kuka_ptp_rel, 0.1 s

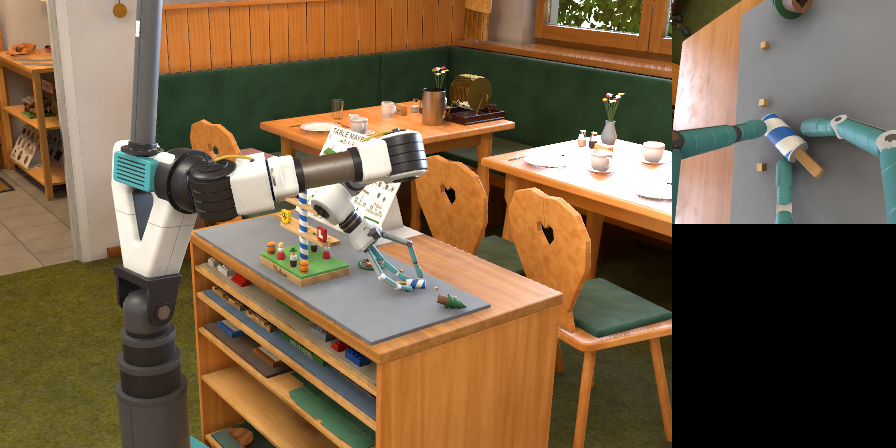R joints 111 39 -120 111 -127 92 128, 600 -288 789, 45 -54 -71, -45 55 -71, 36, tips 0 -25 200, 21 12 200, -21 12 200. Torso joints 241. Base. Camera -987 -1546 1628, 68 66 -32, 69 -72 0

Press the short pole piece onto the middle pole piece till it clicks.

; hold
